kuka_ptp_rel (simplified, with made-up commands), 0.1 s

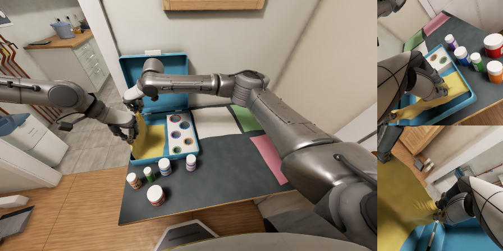R joints 82 29 -69 96 75 -53 -9, 660 131 144, 27 2 -96, 3 100 2, 0, tips 17 44 135, 26 55 136, 7 55 137, -11 51 131. L joints 113 72 -114 131 127 -30 -39, 484 150 142, 0 2 -100, 3 100 2, 0, tips 17 -42 135, 22 -54 135, 7 -51 136, -11 -52 132. Torso joints 691. Base. Head -12 46. Camera 135 -14 541, 68 -14 -72, -20 -98 0

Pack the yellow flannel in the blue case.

R: PTP_REL {A1 -0.83, A2 1.23, A3 -0.11, A4 1.01, A5 0.34, A6 1.53, A7 -0.82}
L: PTP_REL {A1 1.01, A2 -1.47, A3 -1.64, A4 0.35, A5 -1.86, A6 0.84, A7 2.13}
